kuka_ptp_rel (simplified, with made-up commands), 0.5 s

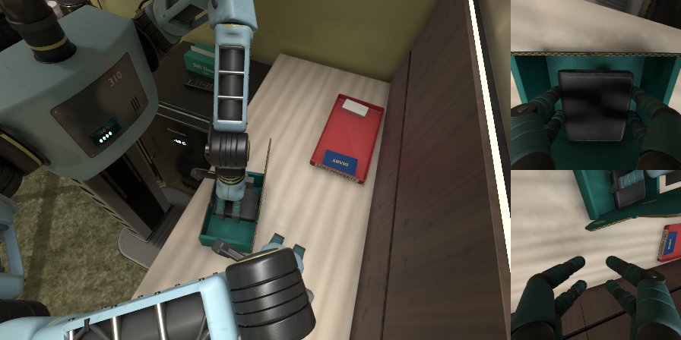R joints 97 34 -80 73 104 -92 -46, 565 -135 1079, 2 31 -95, 5 95 31, 25, tips 19 -21 131, 19 21 131, -19 21 131, -19 -21 131. L joints 132 0 -135 103 -44 49 173, 403 3 944, 0 0 -100, -28 96 0, 80, tips 19 48 132, 19 -48 132, -19 -48 132, -19 48 132. Torso joints 692. Base. Camera 550 -237 1534, -19 50 -84, 91 42 4

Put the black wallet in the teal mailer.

R: PTP_REL {A1 -0.07, A2 0.08, A3 -0.03, A4 0.17, A5 -0.03, A6 0.10, A7 0.06}
R: GRIP(25.3)
L: PTP_REL {A1 -4.16, A2 -5.48, A3 -5.31, A4 -1.60, A5 0.30, A6 -7.36, A7 -0.13}
L: GRIP(65.1)
SET_torso({t1 0.9})
